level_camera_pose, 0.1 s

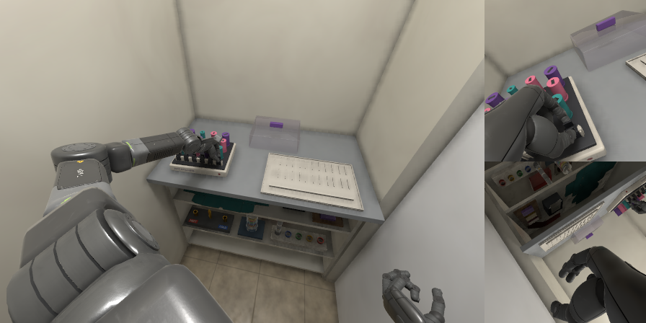R 389 495 157, 78 0 63, -57 42 71, 37, tips 15 20 124, 23 73 126, 7 73 125, -10 40 66, -21 39 60. L -107 567 684, 28 96 8, -13 11 -99, 1, tips 16 -36 123, 16 -59 125, 7 -45 63, -10 -43 56, -22 -42 51. Base. Head 44 41. Camera 656, 0 65 76, 100 0 0
R597624289578500563443542571037t500500500i500500500m500500500r500500500l500500500 L473642421528596508487511401001t500500500i500500500m500500500r500500500l500500500 B500500500 E500500

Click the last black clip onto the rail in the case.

R597624289578500563443542571038i500501500l500500499 L473641421528596508487512401000t504470486i506530485l500501500
